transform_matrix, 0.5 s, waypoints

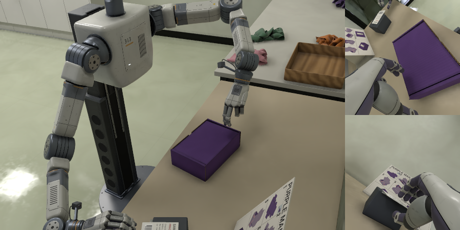R 463 -533 78, 76 43 -49, 43 24 87, 30, tips 15 25 124, 21 69 125, 4 69 125, -13 70 122, -27 72 110. L 536 65 157, 2 12 -99, 1 99 12, 85, tips 15 3 125, 24 -97 125, 7 -97 125, -10 -41 66, -22 -39 59. Base. Camera 984 -989 964, -47 67 -57, 84 54 -7
right matrix: -0.491 0.431 0.757 0.463 0.871 0.243 0.426 -0.533 0.000 0.869 -0.495 0.078; gripper: 0.030; thumb: 0.015 0.025 0.124; index: 0.021 0.069 0.125; middle: 0.004 0.069 0.125; ring: -0.013 0.070 0.122; little: -0.027 0.072 0.110
left matrix: -1.000 0.008 0.015 0.536 0.010 0.993 0.121 0.065 -0.014 0.121 -0.993 0.157; gripper: 0.085; thumb: 0.015 0.003 0.125; index: 0.024 -0.097 0.125; middle: 0.007 -0.097 0.125; ring: -0.010 -0.041 0.066; little: -0.022 -0.039 0.059
base: 0.000 0.000 0.000

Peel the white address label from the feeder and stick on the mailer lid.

right matrix: -0.490 0.435 0.756 0.463 0.872 0.245 0.424 -0.533 -0.001 0.867 -0.499 0.078; gripper: 0.029; thumb: 0.015 0.025 0.125; middle: 0.004 0.069 0.126; little: -0.027 0.073 0.110
left matrix: -0.996 0.089 0.015 0.540 0.090 0.987 0.136 0.068 -0.002 0.136 -0.991 0.157; ring: -0.010 -0.040 0.066; little: -0.021 -0.039 0.060
